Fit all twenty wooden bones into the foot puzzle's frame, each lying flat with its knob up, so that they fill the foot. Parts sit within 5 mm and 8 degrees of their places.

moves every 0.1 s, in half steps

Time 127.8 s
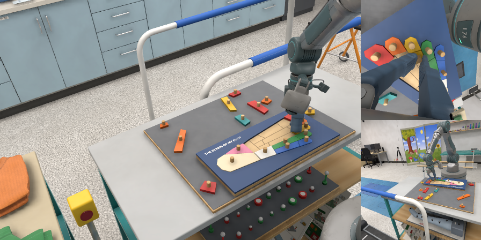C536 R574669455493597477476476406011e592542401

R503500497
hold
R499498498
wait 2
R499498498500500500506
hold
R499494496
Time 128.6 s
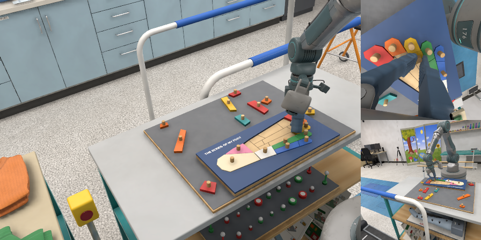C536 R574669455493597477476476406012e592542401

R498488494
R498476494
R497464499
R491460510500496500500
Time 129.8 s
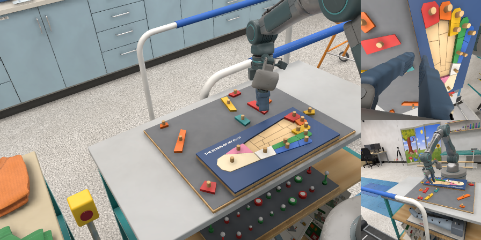C536 R550660478501597476506476403017e579553415

R415500585502468502500
R414500586502468500500
R416498582502468500500
R426500573502472500500
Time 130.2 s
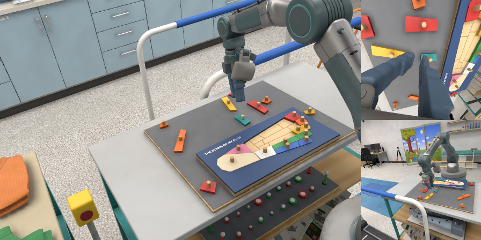C536 R533660495507597477527476407017e567569428

R440500561503478503500
R460508541503486503500
R476514524502490501500
R489514509
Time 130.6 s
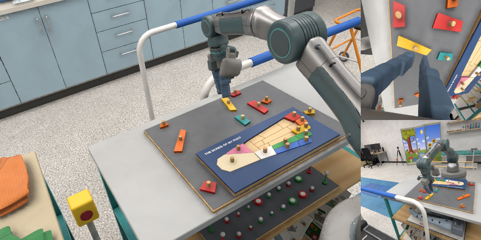C536 R524661504509597479538477410017e560583435

R497506503
hold
hold
hold
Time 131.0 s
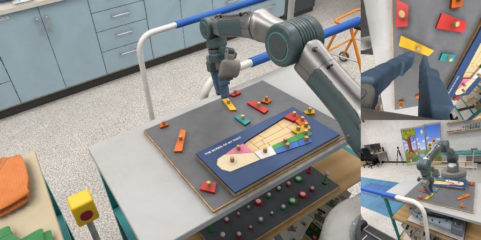C536 R523663505509597479539477411017e560584436

hold
R503498497
hold
hold
R501498498
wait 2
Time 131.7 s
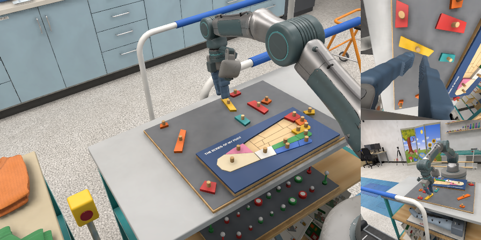C536 R523663505509597479539477411017e560584436

R508508501
R516518503501500503500
R518528504
R513526500
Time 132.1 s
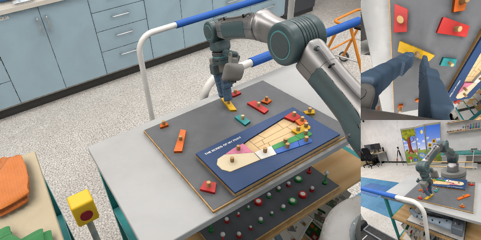C536 R525667506508598479539478411017e561584436

R505526498
R503520499
R501512498
R501506498501500498493
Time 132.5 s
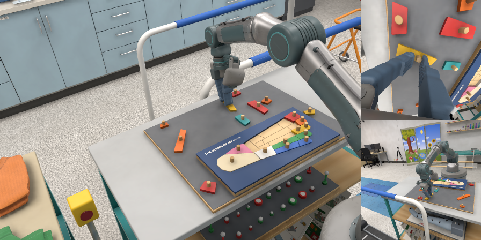C536 R526671506508598479539478411017e561585437

hold
hold
hold
hold
R501492498
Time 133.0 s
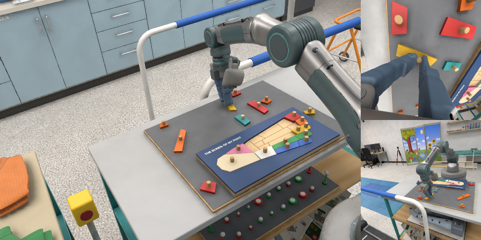C536 R526672506509597479539478411011e561586437

R501484498
R501472498
R502462494
R508454484500508500500
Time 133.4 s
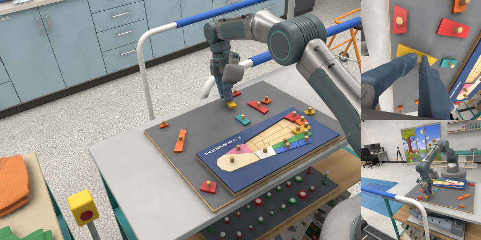C536 R526666506509597479539478411011e561584436

R518452468500520500500
R534460444500538500500
R546470420499552502500
R557482398500566502500
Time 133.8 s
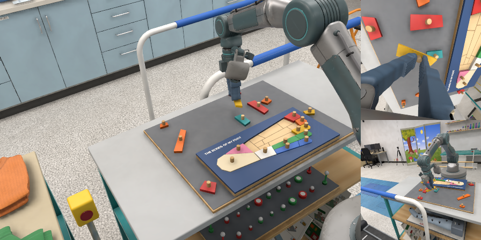C536 R532660496504598478517478404011e568569428

R563490386500576500500
R567494381500580498500
R568496383498580500500
R566496385498578501500
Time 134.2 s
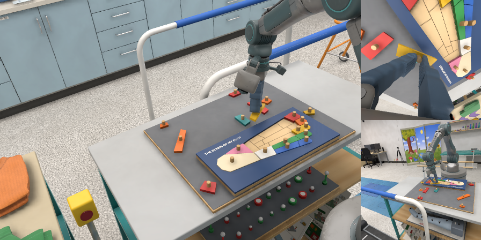C536 R546659471490598481459478411011e580549410

R565498387498578501500
R559498399499568498500
R548500417499556498500
R532504445499538499500
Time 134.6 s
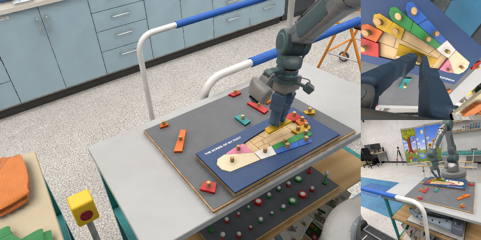C536 R557660452482597487425478438011e590538392

R520510465498522499500
R510516482498510499500
R504518493
R501514498
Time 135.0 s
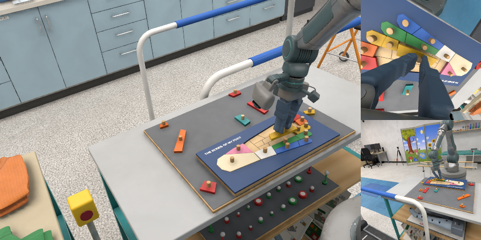C536 R559663450481597487420478444011e591537390

R500506500
hold
hold
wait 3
R499506497502498501500
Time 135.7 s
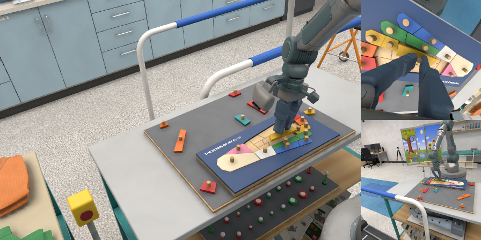C536 R559664450482597487421478444011e591538390

R500512496503498499500
R500516496503498499500
R500514496
R501514498
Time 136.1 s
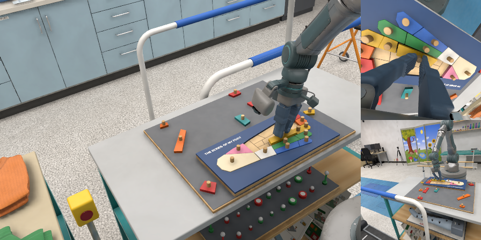C536 R559667449482598489421479442011e590538392

R501510498
R503506499
R505502496
hold
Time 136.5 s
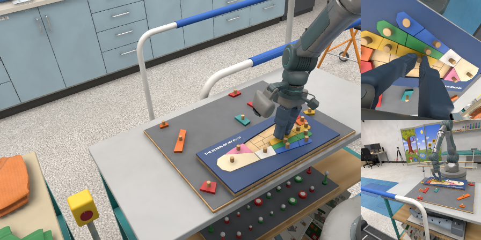C536 R559669449482598489421479442011e590539393

hold
hold
R500500500500500500506
hold
R498496499500502500500
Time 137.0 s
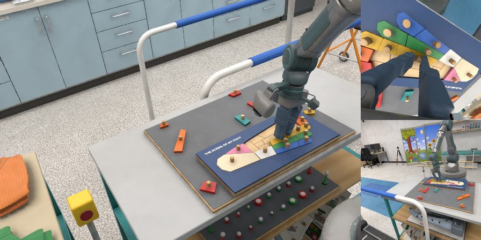C536 R559669449482598488421479442017e590539393

R498488496
R498474496
R501464498500498500500
R510460506500488500500
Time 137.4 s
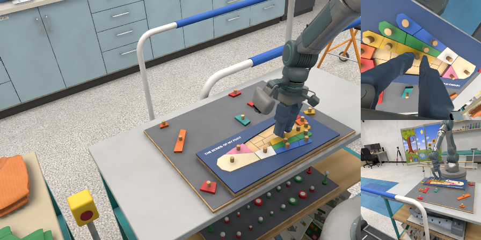C536 R559665449482598489421479443017e591538390

R522466518500474500500
R538478537500454500500
R555490551498434499500
R572498567497418500500
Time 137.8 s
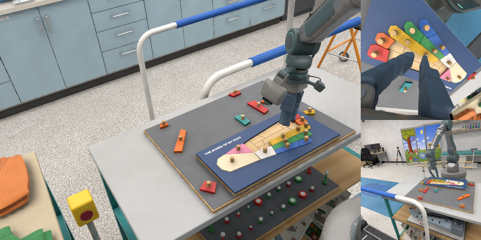C536 R566661456486598484441479422017e592539394

R581498575497406500500
R587498580500402500500
R584498580501402497500
R576498571501414498500
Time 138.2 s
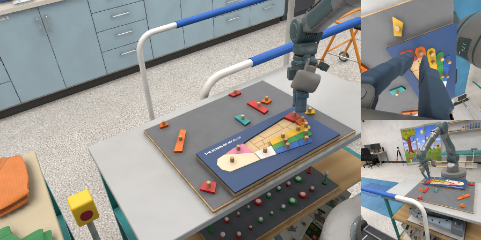C536 R582660472499598478501478402017e594545407

R562500558500430498500
R543508540500450498500
R524514523501470496500
R510514509503486497500
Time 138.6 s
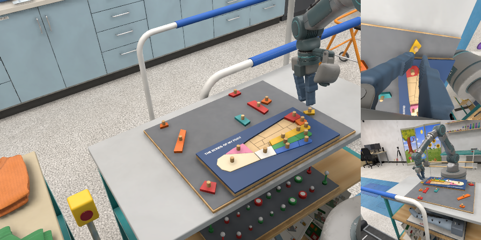C536 R592662481508597478537477410017e595550414

R502506501503496499500
hold
R499498497
hold
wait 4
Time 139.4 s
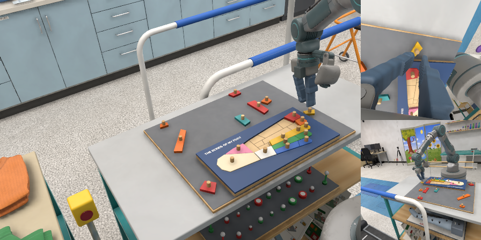C536 R592663481509597479539478410017e595550415

R499498497
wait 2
R506508500
R516518503
R516528503
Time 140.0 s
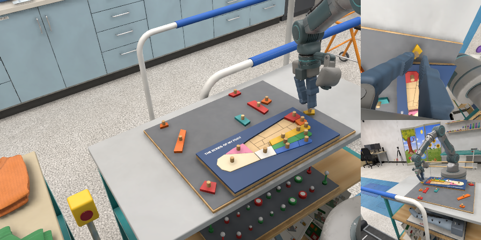C536 R594665482509597479538477410017e595551416

R509528503
R503524499
R501520498
R499512497
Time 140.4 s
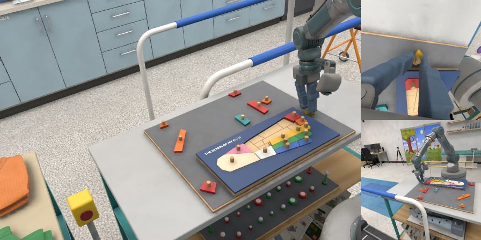C536 R595671483509597479538477410017e596553419

R499506497500500500493
R499502497
hold
R501498498501500498497
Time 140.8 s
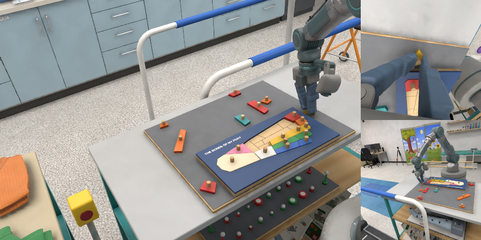C536 R595672483509597479538477411011e596554420

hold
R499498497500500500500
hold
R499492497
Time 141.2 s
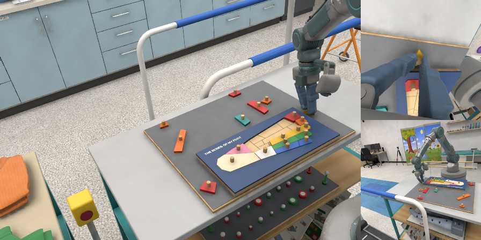C536 R595672483509597479538477411011e596554420

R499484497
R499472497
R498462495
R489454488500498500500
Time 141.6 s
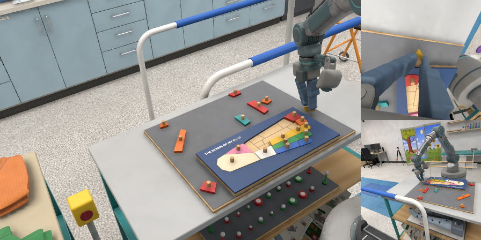C536 R595666482509597479538477411011e596552417

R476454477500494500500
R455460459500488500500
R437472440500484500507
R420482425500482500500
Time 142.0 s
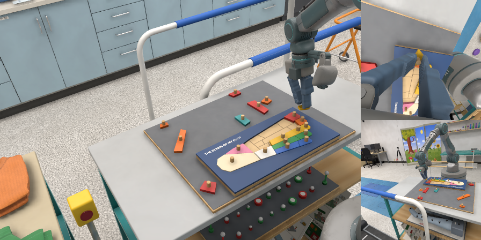C536 R587660475511597480545477413012e593547409

R409492417502480501500
R404496413501478503500
R404498412499478502500
R406498411499478502500
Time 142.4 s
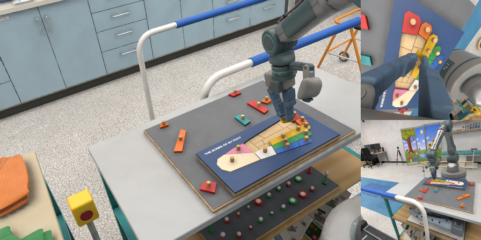C536 R566660457514598483558478422011e586541398

R408500414499478502500
R416498424499480502500
R432498437499484502500
R454504458499490502500
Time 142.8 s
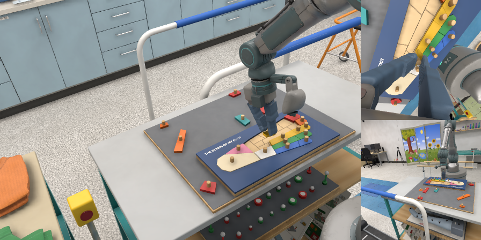C536 R550660442516598485568478430011e581539389

R474510472497494503500
R488516487
R497518495
R500516500
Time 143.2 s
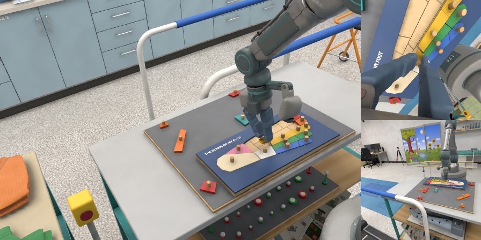C536 R548663440515598484570478432011e579540390

R500508500
hold
R501498499
hold
hold
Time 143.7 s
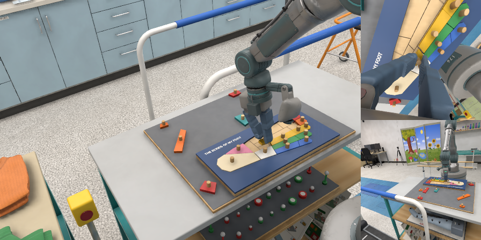C536 R548664440515598484570478432011e578540390

hold
hold
R503498500
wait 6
R500504497
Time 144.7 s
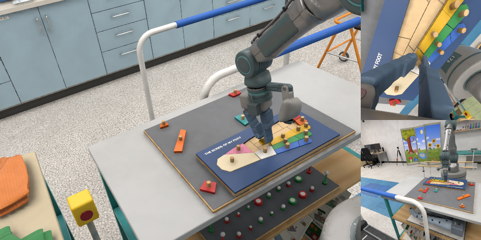C536 R548664440515598484570478432011e578540390

R500512497
R501516496
R503514497
R501512499
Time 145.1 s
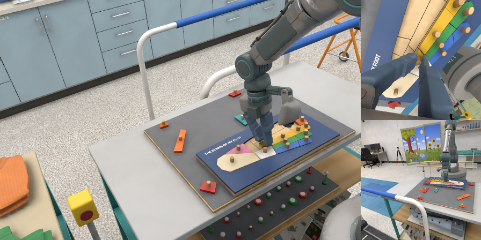C536 R548667440515598484570478432011e577541392

R501510499
R501508499
R503504497
hold
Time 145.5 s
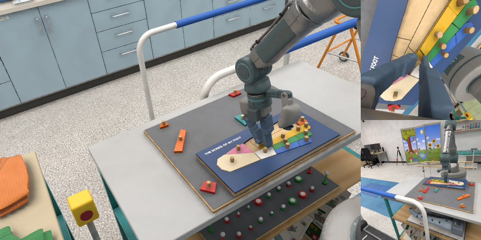C536 R548669440515598484570478432011e577541393

hold
R501498499500502500514
R501498499499502499506
R503494497
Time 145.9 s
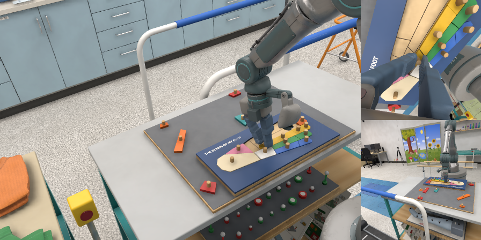C536 R548669440516597484569478431016e577541393

R504490495
R504476495
R503464500
R502460515502506501500
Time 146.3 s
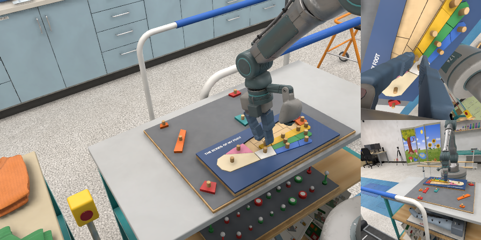C536 R549664440516597484569478431017e578540391

R505466534500512500500
R509478563500524500500
R514490588500532500500
R517498612500542500500
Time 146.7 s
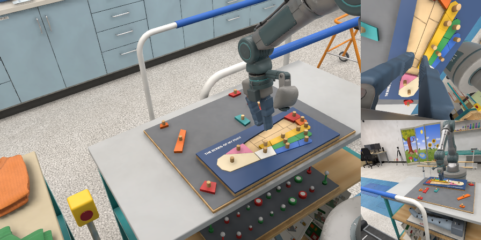C536 R550661454512597481556478420017e579542396

R516498627500546500500
R518498635501550498500
R518498634503550499500
R519498635502550501500
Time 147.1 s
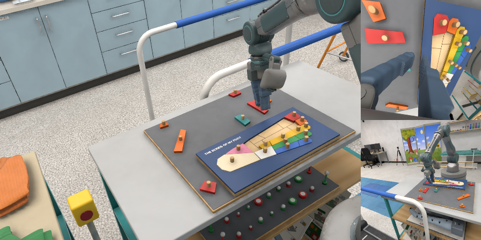C536 R554660481506597478525477406017e579552414

R518498632502548500500
R515500617502544500500
R510502595502536500500
R507506564502524500500
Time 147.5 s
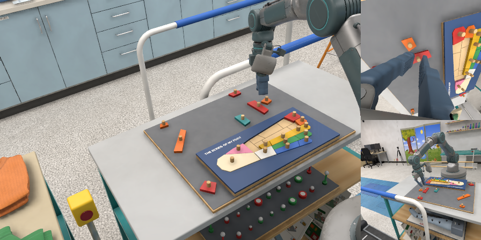C536 R557661503499597476498476403017e581566430

R503512538502514500500
R502512516502506500500
R498508502502502500500
hold
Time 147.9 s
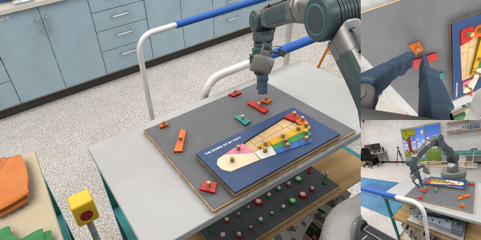C536 R557663507498597477493477403017e581571434

hold
R500496498
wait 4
R497496496
hold
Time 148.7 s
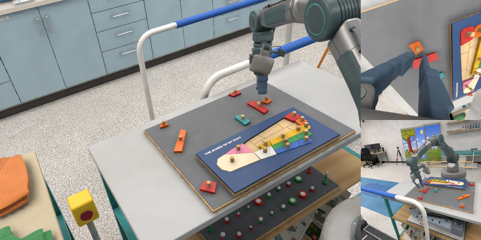C536 R557663507498597477493477403017e581570434

hold
hold
R510508497
R518520496
R518528496
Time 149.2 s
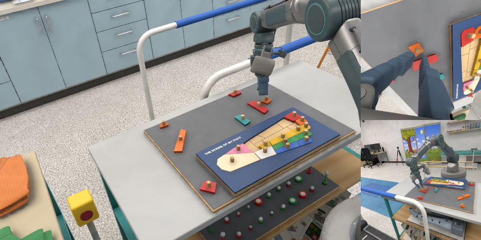C536 R559665507498597477493477403017e582570434

R509528495
R504524497
R501520496
R502512498
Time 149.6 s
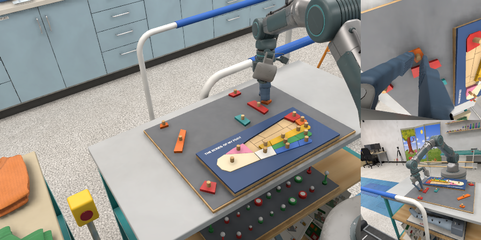C536 R560670506498597477493477403017e582572435

R500506498500502500493
R500502498
hold
hold
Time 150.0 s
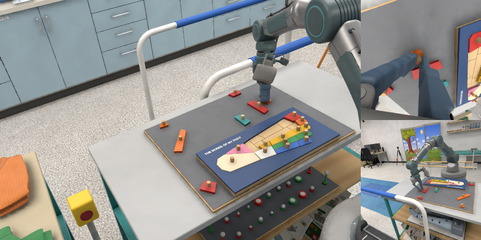C536 R560672506498597477493477403011e582572436

R499498496
R499492496
R499484496
R500472498
R499460496
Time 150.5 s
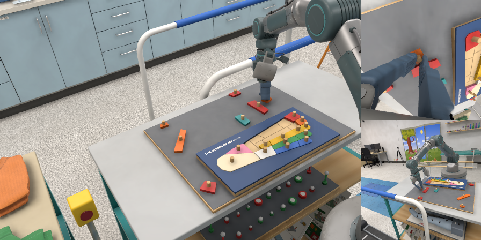C536 R560669506498597477493477403011e582571435

R504454485
R507454469500504500500
R514462445500510500500
R520470424502514500500
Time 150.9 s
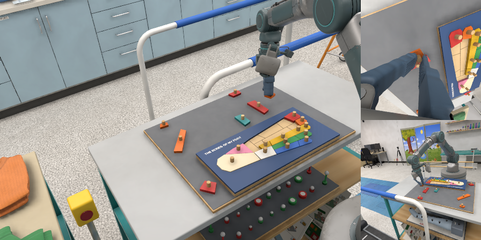C536 R562661499497597478488477403011e584564429

R525482404500516500500
R528490390500518500500
R529496386500520500500
R529496386500520500500
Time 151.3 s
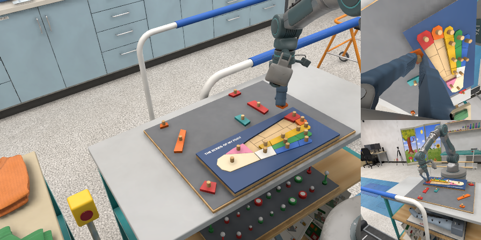C536 R568659478494598479476479405011e589550413

R526496400499516498500
R523498418499512498500
R514504446497508499500
R510510466498506501500
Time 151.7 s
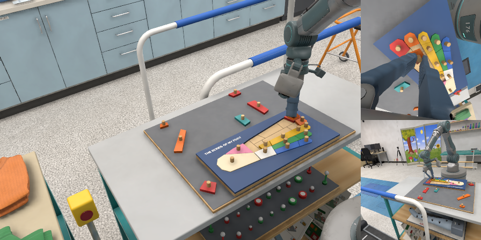C536 R572660463492598480468478408011e592542401

R504516483
R501518493
R499514498
R499508498
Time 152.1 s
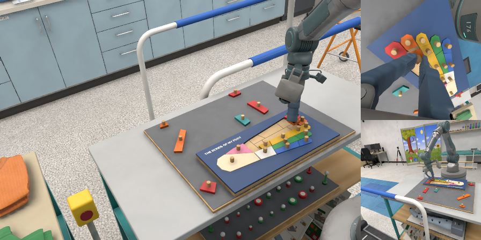C536 R572664462492598479468478408011e592543402

hold
hold
hold
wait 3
R501502497515502509500
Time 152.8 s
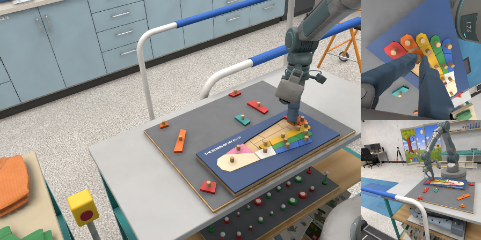C536 R572664462492598479468478408011e592543402

R501508497524502516500
R502510495521502515500
R501510497
R499508498
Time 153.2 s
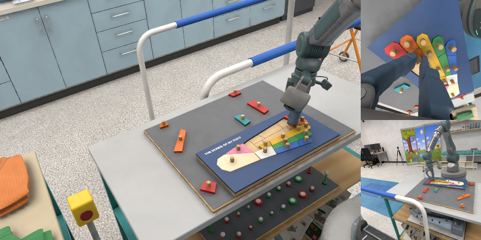C536 R572666462484598492468487406011e594540398

R500504496499500498500
R500504494491500495500
R501506497483500490500
R500508500480500489500
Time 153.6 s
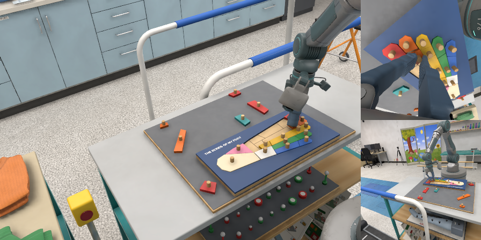C536 R572668462487598486468482407011e593542401

R503506501483500490500
R502502499
hold
R501500497500500500500
